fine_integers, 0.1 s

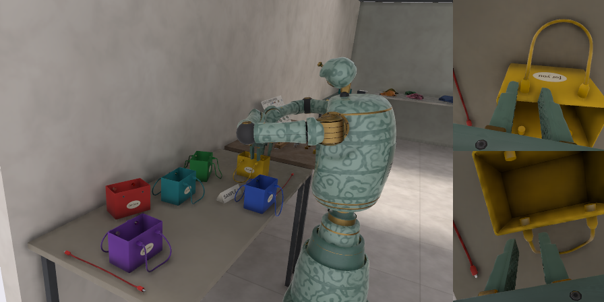R 449 -110 118, 0 16 -99, 100 0 0, 26. L 455 16 127, -2 -13 -99, 99 -15 0, 25. Base. Camera -164 1529 688, 44 -84 -31, -88 -48 6
44858,-11025,11815,-21369,-21403,-1685,2559,45465,1599,12673,23203,19851,-1519,2550,0,0,0

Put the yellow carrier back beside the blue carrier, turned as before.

44271,-11770,12789,-21355,-21405,-1667,2559,46733,459,14150,26051,16467,-1382,2550,-8,-6,-2
